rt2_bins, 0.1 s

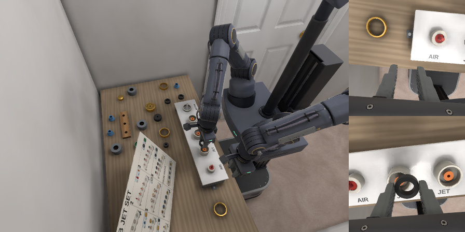R 387 117 957, 0 -1 -100, -2 -100 1, 36. L 331 299 1007, 9 0 -100, 0 -100 0, 29. Base. Camera 648 570 1812, -16 -59 -79, -97 25 0

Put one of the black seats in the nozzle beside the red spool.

0 126 131 124 128 128 130 255 128 128 128 128 128 128 189 128 128 128
